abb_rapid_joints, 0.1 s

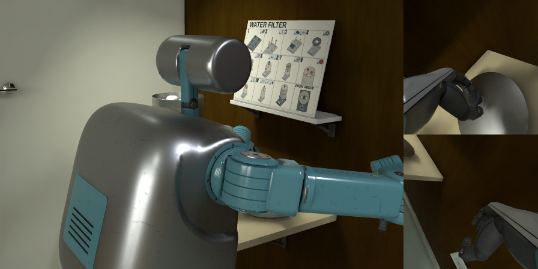R joints 96 30 -90 77 -117 52 -146, 686 -128 72, 0 0 -100, 93 36 0, 20, tips 16 23 106, 17 72 108, 6 43 74. L joints 91 58 -88 100 54 -54 48, 616 293 56, -1 0 -100, -100 9 1, 41, tips 15 -19 124, 24 -74 125, 6 -75 125. Torso joints 167. Base. Camera -395 -864 618, 53 82 -23, 84 -54 1
T_ROB_R: MoveAbsJ [96.1,29.7,-89.6,77.1,-116.8,52.0,-145.8], vmax, fine, tool0;
T_ROB_R: g_MoveTo 19.8;
T_ROB_R: Set_thumb [16.4,22.7,106.3];
T_ROB_R: Set_index [16.6,71.7,107.8];
T_ROB_R: Set_middle [6.3,43.4,73.8];
T_ROB_L: MoveAbsJ [91.3,57.9,-88.3,99.6,54.4,-53.9,47.7], vmax, fine, tool0;
T_ROB_L: g_MoveTo 41.0;
T_ROB_L: Set_thumb [15.3,-18.8,124.3];
T_ROB_L: Set_index [23.6,-74.2,124.9];
T_ROB_L: Set_middle [6.0,-75.4,125.2];
Set_torso [166.8];
Set_base [0.0,0.0,0.0];

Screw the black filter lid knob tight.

T_ROB_R: MoveAbsJ [96.2,29.7,-89.6,77.2,-116.8,52.1,-145.8], vmax, fine, tool0;
T_ROB_R: g_MoveTo 20.0;
T_ROB_R: Set_thumb [16.3,22.7,106.3];
T_ROB_R: Set_index [16.9,71.7,107.7];
T_ROB_R: Set_middle [6.3,43.7,73.4];
T_ROB_L: MoveAbsJ [91.0,52.6,-87.9,101.5,43.4,-71.9,78.0], vmax, fine, tool0;
T_ROB_L: Set_thumb [15.4,-18.1,124.3];
T_ROB_L: Set_index [23.6,-74.3,124.8];
T_ROB_L: Set_middle [5.9,-75.6,125.2];
Set_base [0.0,0.1,0.0];
